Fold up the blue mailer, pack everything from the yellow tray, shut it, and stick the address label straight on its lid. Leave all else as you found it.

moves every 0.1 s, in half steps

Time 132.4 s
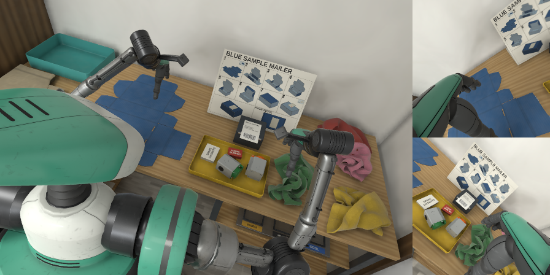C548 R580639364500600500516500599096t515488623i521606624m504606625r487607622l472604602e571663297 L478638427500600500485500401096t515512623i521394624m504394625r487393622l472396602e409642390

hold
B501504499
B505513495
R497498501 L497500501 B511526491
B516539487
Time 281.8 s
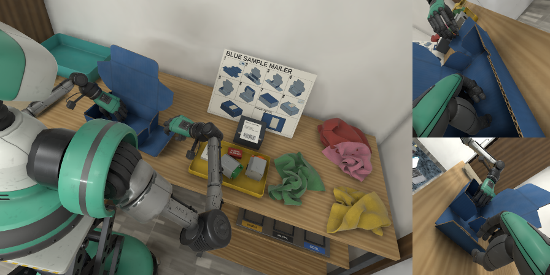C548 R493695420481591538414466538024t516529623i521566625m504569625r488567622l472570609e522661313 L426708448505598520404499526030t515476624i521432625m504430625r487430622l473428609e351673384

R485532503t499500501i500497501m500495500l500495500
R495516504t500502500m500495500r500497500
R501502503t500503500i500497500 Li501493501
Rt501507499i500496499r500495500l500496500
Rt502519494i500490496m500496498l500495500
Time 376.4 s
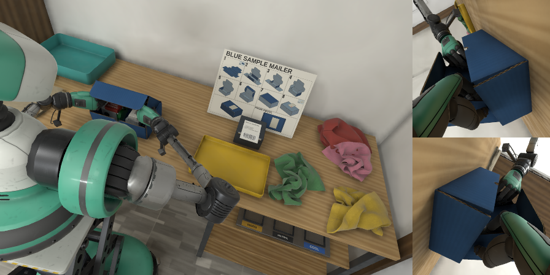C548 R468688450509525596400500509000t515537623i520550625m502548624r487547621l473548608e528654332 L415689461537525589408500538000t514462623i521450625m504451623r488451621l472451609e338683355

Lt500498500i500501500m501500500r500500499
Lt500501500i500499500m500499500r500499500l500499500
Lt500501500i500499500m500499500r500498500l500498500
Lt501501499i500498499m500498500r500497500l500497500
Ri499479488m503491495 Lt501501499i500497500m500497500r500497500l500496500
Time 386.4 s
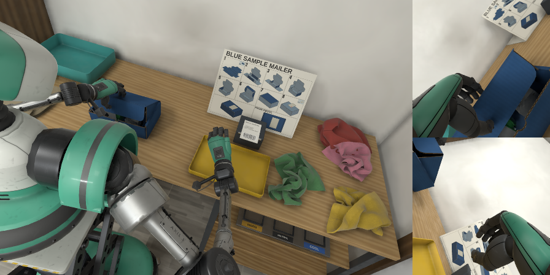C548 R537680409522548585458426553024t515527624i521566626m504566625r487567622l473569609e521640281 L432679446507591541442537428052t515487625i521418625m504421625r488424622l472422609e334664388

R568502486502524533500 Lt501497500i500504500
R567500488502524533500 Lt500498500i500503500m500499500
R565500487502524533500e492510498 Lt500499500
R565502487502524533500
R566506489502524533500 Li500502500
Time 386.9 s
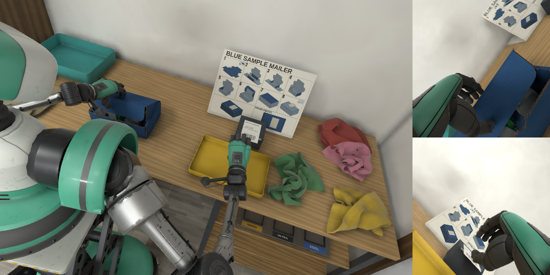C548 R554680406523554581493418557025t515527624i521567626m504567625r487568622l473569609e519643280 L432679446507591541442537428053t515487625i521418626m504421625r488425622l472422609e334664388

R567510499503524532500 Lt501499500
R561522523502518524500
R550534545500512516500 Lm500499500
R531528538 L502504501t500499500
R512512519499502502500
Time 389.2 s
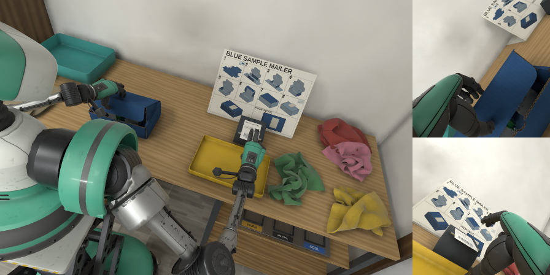C548 R568686411524558578516418555096t515488623i524606624m507606625r490540567l478539560e521650288 L432679446507591541442537428055t515489625i520418625m504420625r488425622l472422609e334664388

R500508507503500499500 L500516493501502498500t500499500i500501500
R501512510t500509501i500492501m500491500 L498520492500502500500t500495500i501502500m500501500r500499500
R500514512503500499500t500507501i500494500m500495500 L500514496494500506500t501491499i501504500m500502500
R502512513503500499500t500511500i500490500m500492500 L503508499486500513500t500495500i500502500m500501500
R502514513t500511500i500490500m500489500 L504504498476500518500t499502500i499500500m500499500r500501500
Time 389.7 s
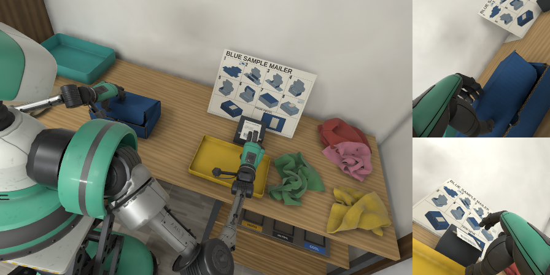C548 R568688413524556580516417553079t515500624i524593625m507596625r490540567l478539560e521652291 L431682445504593538440532427051t516486624i520418625m504421625r488424622l472422609e334665388

R502514513503500499500t500512500i500487500m500488500 L500506496470500524500t499503500
R500512512t500506500i500494500m500488500 L500508496468502528500t499503500m500498500r500499500l500499500
R500512512503500499500t500508500i500493500m500488500 L500514496469502526500r500499500
R502512513t500511500i500490500m500488500 L502516497470500524500t500501500i501501500
R503510518503500499500t500510500i500488500m500488500 L502518497474500522500i501502500
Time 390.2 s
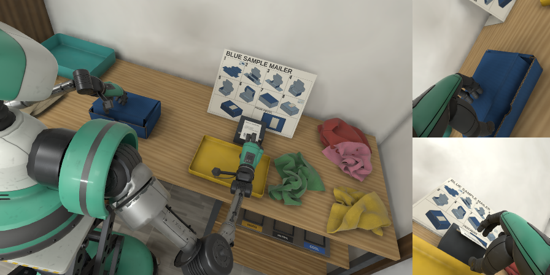C548 R569692417524554581515416551046t515516624i524578625m507576625r490540567l478539560e521655295 L431685443484598512437500423058t515490625i519414625m504419625r488424622l472422609e345661396

R507508527502500501500t500510500i500495500m500495500 L503518499477502519500i501503500e534482522
R511504534502500501500t500503500i500495500m500495500 L503518499483502513500
R510502538t500503500i500496500 L502516501491500508500i501503500
R506500529t500504500i500495500m500495500 L500492504495504504500t500498500i501501500r500494500l500494500
R503498515i500495500m500495500 L499450511498512499500t500493500i501503500m500501500
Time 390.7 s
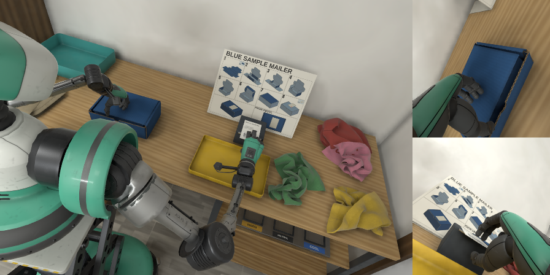C548 R571693424524553581515415550028t515525624i524568625m507567625r490540567l478539560e523657303 L431688442473596500437483425057t515489625i520417625m504419625r488422622l472420609e350658399

Rt500509500i500495500m500495500 L500430521499522495500t501486499i500506500m500504500r500497500l500498500
Rt500505500i500495500m500495500 L501442531498530492500t501479496i500511499m500506499
Rt500505500i500495500m500495500 L500468537496536491500t500502500i500503500m500501500r500503500l500503500
Rt500505500i500495500m500495500 L500480539497538489500
Rt500505500i500495500m500496500 L500484539499540490500t499509502i500498501m500500501r500503500l500503500
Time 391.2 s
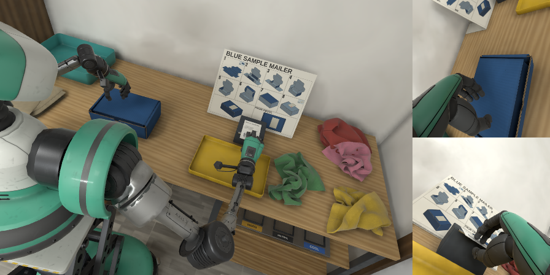C548 R571693425524553581515415551011t515533625i524560626m507559626r490540567l478539560e523657303 L431676450480598504418486444043t515480624i521423625m504422625r488421622l472419609e349653403

Rt500501500i500499500m500499500 L500484539500540488500
Rt500505498i499497499m500497498r500501498l500500499 L500484537498540487500t500499500m501500500r500503500l500503500
Rr500500497l501501498 L500484537497540489500t501492499i500504499m500502499
Rt500506498i499496499m499494498r500500497l501500497 L500484539499540490500t500497500i500503500m500503500r500502500l500502500
Rr500500497l500500498 L502486540499540490500t500494499i500504500m500502500r500502500l500502500
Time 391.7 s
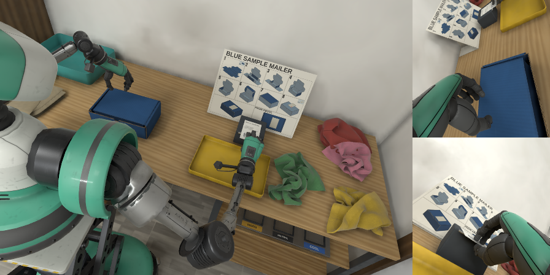C548 R571693425524553581515415550004t515539623i523557625m507558625r490540564l479539558e523657303 L432672460491599507403493477038t515478624i521426625m504425625r488424622l472423609e350649405

Rr500501498 L500486539497538489500t501486497i500508499m500504499r500504500l500503500
Rl500501499 L501486538497538489500t500500501i500502500m500503500
L501488531500532493500t500495499i500504499m500503500
L502492517500518496500t499507502i500498501m500501501
Rt501505499i500497499 L500498504t500505500
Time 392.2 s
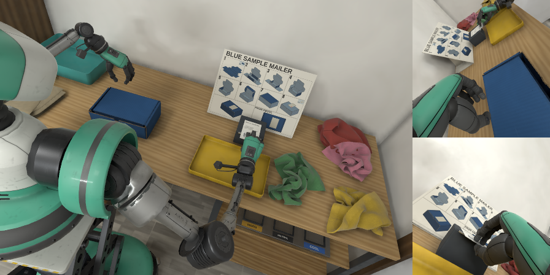C548 R571692425524553582515415550003t515539623i523556625m506557625r490541562l479540556e523657303 L432670468501600506400500505027t515472624i521431625m504429625r488428622l472425609e356643409

Rt501506498m500495498r500500499l500500499
Rt501507498i500496499m500494498r500501498l500500498 Li500499500
Rt501508497i499495498m500494497
Rm500493497r499500497l500501498
Rt501505498i499496498m500494497r499501497l500501498
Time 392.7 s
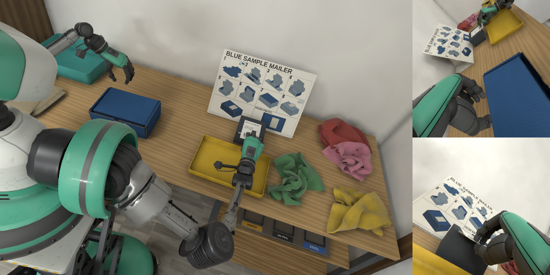C548 R571692425524552582515415550001t515540623i523556625m506557625r490542559l478540554e523657303 L432670468501600507400501504034t515478624i521429626m504429626r488428622l472425609e356643408

R500496500t500503499i499497499m499495498l500501498
R500488500m499495498r500501498l500501498
R501480498t500502499i500498499
R501476498t500502500m500498499
R502466501i500499500l501499500
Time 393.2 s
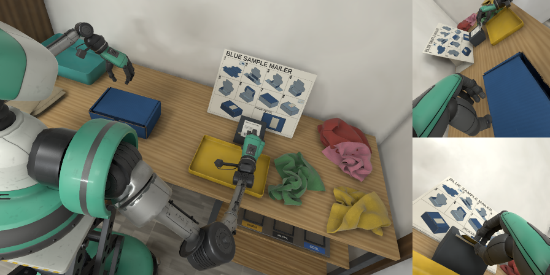C548 R571689425524553581516415551000t515540623i523554624m506554624r490543556l478542551e524656302 L432670468501600506400500504034t515478624i521428626m504429626r488428622l472425609e356643408

R501460503r500500501l501499501
R501454505
R501452503m500499500
R499446495r500500501l500500501
R496446486
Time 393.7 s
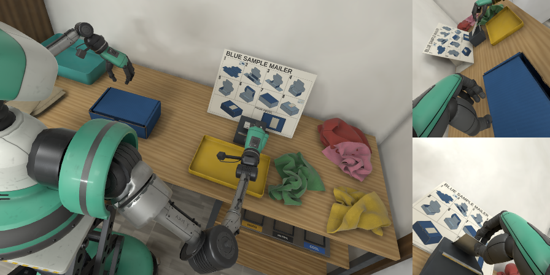C548 R571678425524553581516415551000t515541623i523554625m506554625r490542558l478541552e524653299 L432670468501600506400500504034t515478624i521428626m504429626r488428622l472425609e356643408

R498462487i500499500
R500484493
hold
hold
Re506492501
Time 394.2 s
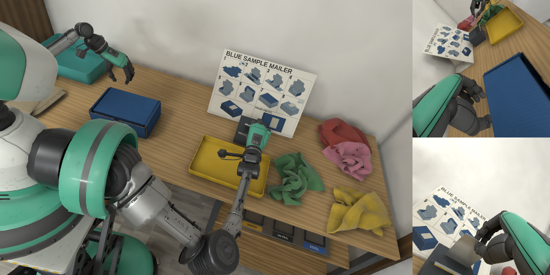C548 R571673424524553581516415551000t515541623i523554625m506554625r490542558l478541553e524651296 L432670468501600507400500504034t515478624i521428626m504429626r488428622l472425609e356643408

Rt499502499e513480501
Re518470501
Re523462504 L500498500
Re525456505
Re527452509
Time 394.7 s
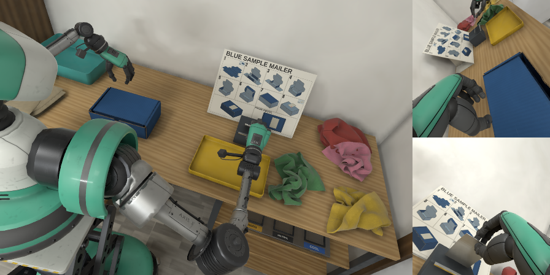C548 R571673424524553581516415550000t515541623i523554625m506554625r490542558l478541553e529644297 L432670468501600507400500504034t515478624i521428626m504429626r488428622l472425609e356643408

R497500501m500499500e528446511
R496490500e519458504
R490470497e501482487
R467458497
R430456501503500499500
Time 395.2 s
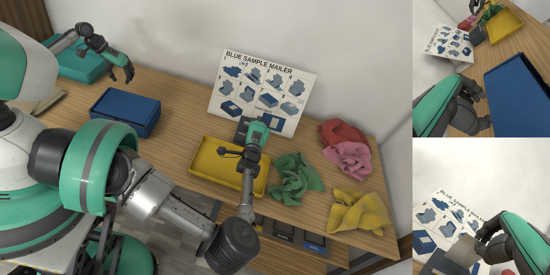C548 R568669423524553581516415551000t515541623i523554625m506554625r490542558l478541553e531637295 L432669468501600507400500504034t515478624i521428626m504429626r488428622l472425609e356643409

R398466509504498498500t500502500e454566467
R385476515505498499500e456564480
R384488517505498499500e474538492
R385494519505498499500t500503499i500498500
R386498518504498498500
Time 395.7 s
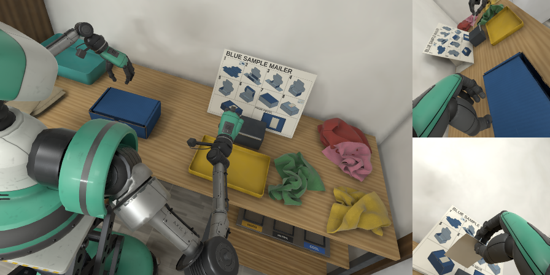C548 R541664427524550583515413547000t515541623i523554625m506554625r490542558l478541553e523649291 L432670468501600507400500504034t515478624i521428626m504429626r488428622l472425609e356643409

R386498518504498498500i500498499
R384500517503498499500m500498500
R385500519504498500500
R386498518504498500500
R386498518504498500500t501504499
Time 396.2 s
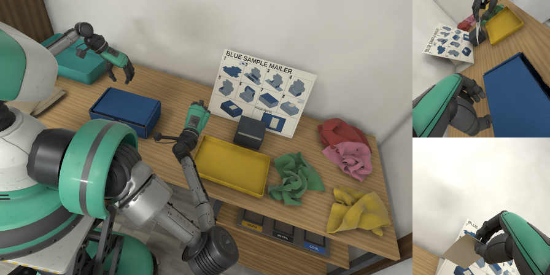C548 R512664431524547585513412545000t515541623i524553625m506554626r490542558l478541553e524653299 L432670468501600507400500504034t515478624i521428626m504429626r488428622l472425609e356643409

R386500518505498499500e465564540
R388500519e451572541
R389502521504498500500e441572542
R388502523504496500500e436568544
R389504524504496500500
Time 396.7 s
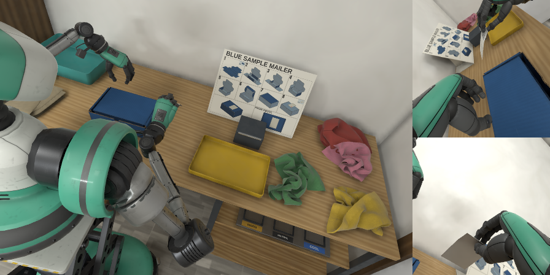C548 R483665436524543587512410542000t515541623i524554625m506554626r490542558l478541553e511671310 L432670468501600507400500504034t515478624i521428626m504429626r488428622l472425609e356643408

R390506527503498499500
R391506530503498499500
R390508531504498500500
R390508531504498500500
R390508531504498500500
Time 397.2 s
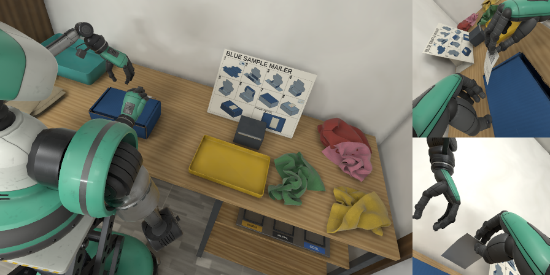C548 R455667444523540589511408539000t515541623i524554625m506554626r490542558l478541553e491683323 L432670468501600507400500504034t515478624i521428626m504429626r488428622l472425609e356643408

R413506526503498499500
R454504513
R489500503500498500500
hold
hold
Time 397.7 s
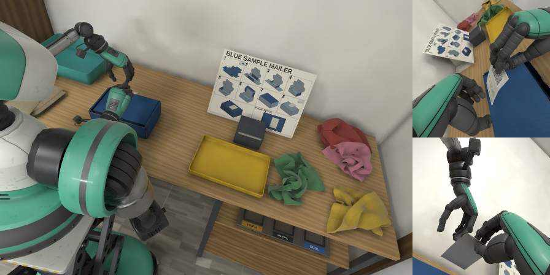C548 R443667447523539589510408538000t515541623i524554625m506554626r490542558l478541553e482685329 L432670468501600507400500504034t515478624i521428626m504429626r488428622l472425609e356643408

hold
hold
R495528504499502495500 L524516495
R491550508498506492500 L550530489502498501500
R493542508 L566540485
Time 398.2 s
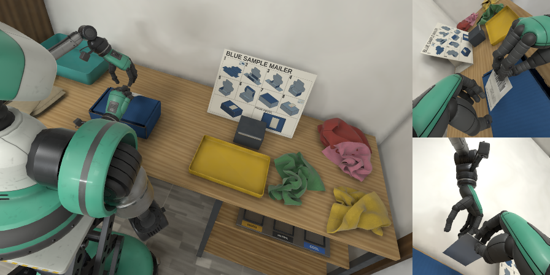C548 R442673448525539589508408538000t515541623i524554625m506554626r490542558l478541553e482685329 L437673467501600507400500504034t515478624i521428626m504429626r488428622l472425609e359644408

R498516503499502497500 L563536487
R500510500 L540528491
R498514499 L515518495
R497518494 L500514500
R496518491 L497516501
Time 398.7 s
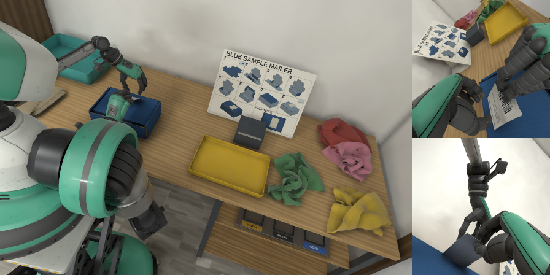C548 R442677448526539588507408538000t515541623i524554625m506554626r490542558l478541553e481686329 L445679465500600507400500504034t515478624i521428626m504429626r488428622l472425609e365646407

R498520487 L500518500
R498520487 L501520498
R496522486 L500522500
R497522489 L500526500
R496520491 L500528500
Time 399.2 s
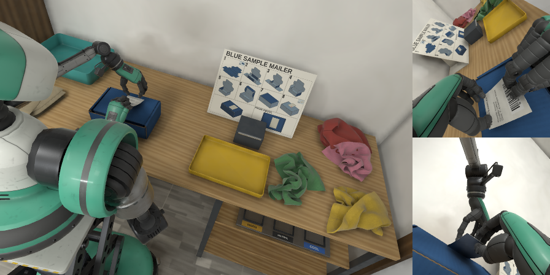C548 R441682445526539588507408538000t515541623i524554625m506554626r490542558l478541553e482686327 L445685465500600507400500504034t515478624i521428626m504429626r488428622l472425609e365648406

R497518494 L501526498
R499516495 L498522499
R500512496e505500503 L499520497
R499508497e504500505 L499516497
Rm500497499 L499516495
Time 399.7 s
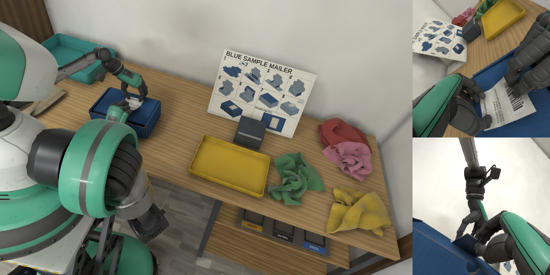C548 R441686444526539588507408538000t515541623i524554625m506554626r490542558l478541553e482686327 L445689465501600508400501504034t515478624i520429625m504429626r488428622l472425609e365650405

L495516485
L492516474t500500501i501499500
L490516469498500503500
L489516471t502501501
L491516479t504502501
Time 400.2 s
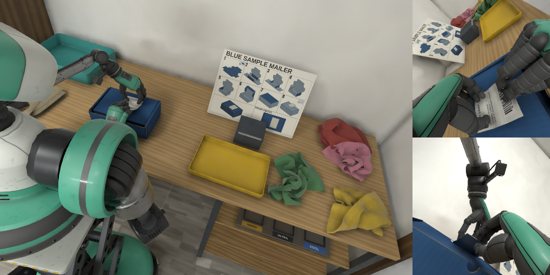C548 R441686444526539588507408538000t515541624i524554625m506553626r490542558l478541553e482686327 L444690460501600508400500503033t511476624i521429625m504429626r488428622l472425609e361653403

Lt505502501i501499501
Lt506502501
Lt507503501
hold
Rt501502499i500499500m500498499 Lt506503500
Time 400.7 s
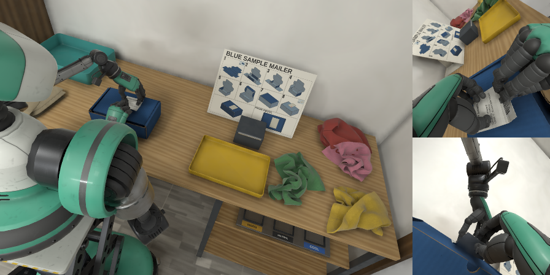C548 R441686444526539588507408538000t515541624i524554625m506553626r490542558l478541553e482686327 L444689459501600508400500503033t513477624i521429626m504429626r488428622l472425609e360653403

Rt500501500i500499500m500499500 Lt507503500
Rt500499500i500501500m500501500
Rt500498500i500502500m500502500
Rt500498500i500503500m500503500
Rt500498500i500504500m500504500 Lt505502501
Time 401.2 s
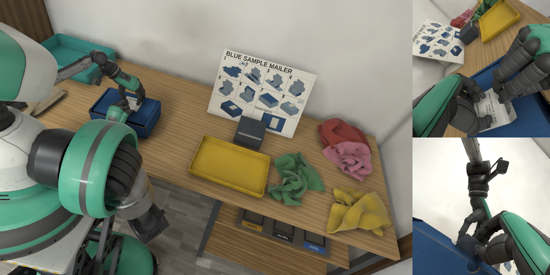C548 R441686444526539588507408538004t515537624i524556625m507555626r490542558l478541553e482686327 L444690459501600508400501504034t516478624i521429625m504429626r488428622l472425609e360653403

Rt500495499i500505500m500507499r500499502l500499502 Li500498500
Rt500495499i500504500r500498503l500499504
Rt500495500i500503501r500499503l500500503 Lt503502501
Rm500501500l500500503
R502500501492500502500t501498500i500501500r500500502 Lt502502501
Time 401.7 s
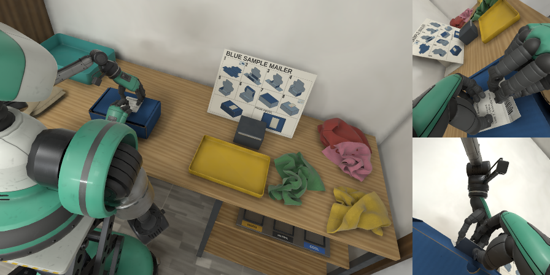C548 R441686444526539588507408538017t515530624i524561626m507562625r490541562l478540557e482686327 L444690459500600508400500504034t517477625i521428625m504429626r488428622l472425609e360653403

R502498504478502506500t501499500r500500502
R504494505467500509500r500500502l501500501 Lt502503500
R502492504462500510500r500500502e480504491 Lt501503500
R502492504462500510500r500500502e494500510
R501492503462500510500t499502500l500499501e503498527 Li500499501
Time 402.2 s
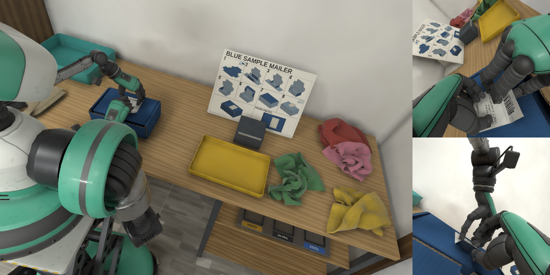C548 R441686444524559577512420558019t516528624i524562625m507562625r490541564l479540559e479686325 L444690459500600508400500504034t516478624i521429625m504429625r488428622l472425609e360653403

R499492502462498510500e509496537
R498494499460498509500t498503500e505496540
R498496499460498509500t498503500 Lt500502501
R498498499460500509500t498503500r500499501l501500500 Lt500502500
R498500499462500510500 Lt500501500
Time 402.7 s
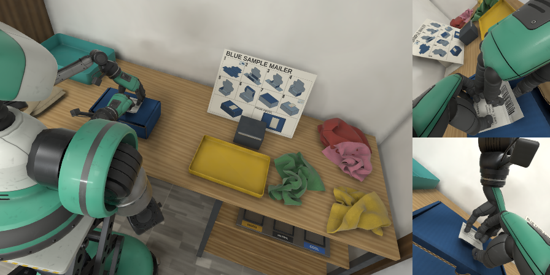C548 R441686443517585550518448583016t515531625i524562625m507562625r490540566l478539559e478686334 L444689459501600507400500504034t516478625i521429626m504429625r488428622l472425609e360653403

R498502499460500509500 Lt500501500
R499502497466498508500t501500500 Lt499501500i501498500
R498500492476498505500
R498496487489500503500 Li501498500
R497492485
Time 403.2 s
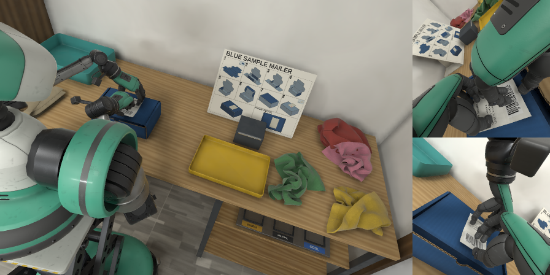C548 R440687441512595528520470593015t515532625i524562625m507562625r490540566l479539559e473685340 L444690459501600507400500503034t516478624i521429625m504429625r488428622l472425609e360653403

R497492489
Lt498501501
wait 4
Li500499501
hold
hold
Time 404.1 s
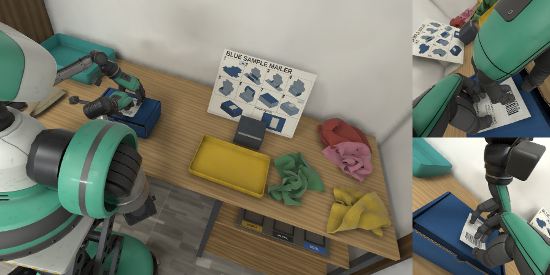C548 R440686439512595528521470593015t515532625i524562625m507562625r490540566l479539559e473685339 L444689459500600507400500503034t515478625i521429626m504429625r488428622l472425609e360653403

Lt498501500
hold
Lt498501499
R520502505499506506500
R557502505496514516500
R588502507495522525500
R600502507496524528500 Lt501499500
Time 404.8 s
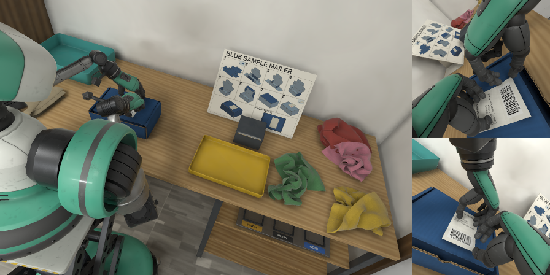C548 R451686440503597525534476591015t515532625i524562625m507562625r490540566l479539559e475685338 L444690459501600507400501504035t514479624i521429626m504429625r488428622l472425609e360653403

R593510507495524525500e504504481
R578528505495520520500e474508473 Lt502499501
R554536503498514512500e460508473
R525530501e473504478 Lt502499501i500497500
R507520500 L497516498t502499500
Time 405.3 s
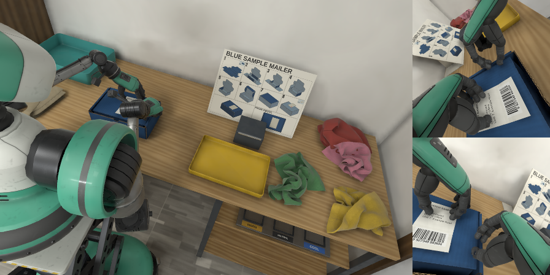C548 R464689440493597524547482586015t517532625i524562625m507562625r490540566l479539559e471687332 L444690459501600508400501503033t514477625i521427626m504429625r488428622l472425609e360653403

L499514495
Rt497499500 L496512486t503501500i501500500
Rt496499500 L493512475e476510493
Rm499500501 L491512467t503502500i501501500
Rt495499500 L491512463
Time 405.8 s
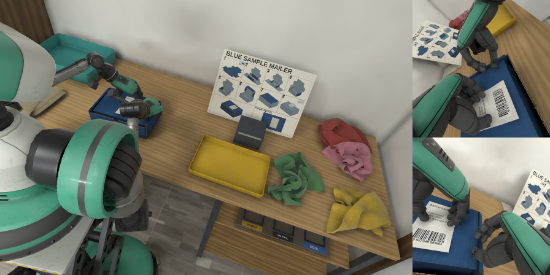C548 R464689440493597524547482586015t517532624i524562625m506562625r490540566l479539559e470686332 L442690453501600508400500503034t515477624i521428625m504429625r488428622l472425609e356655402

L491512460
Rt495499500 L489512459
R503520502 L488512461t501501501
Rt494499500 L492512466i500501500
Rm500501502 L496506475498500496500t500497500i500504500m500503499r500503500l500504500
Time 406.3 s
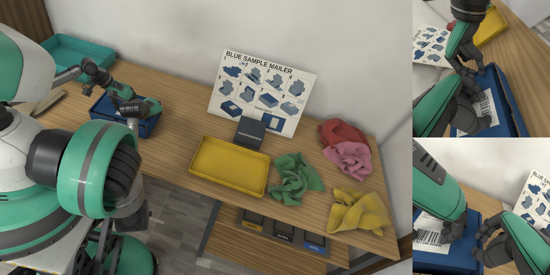C548 R464689440493597524547482586015t517532624i524562625m506562625r490540566l479539559e470686332 L440690444501600508400500503034t514477624i521429625m504429625r488428622l472426609e350659398

L502494488497500485500t502486497i499507499m500505499
Rt493499500 L508492498497500473500t504472491i499514496m500509497r500506500l501506500
L512498502497500468500t505464485i499519494m500511497l501505500
Rt494499500 L510508506498500476500t503474488m500509497l500503500
Rm501503502 L507510511t498519508i501493504m500497503
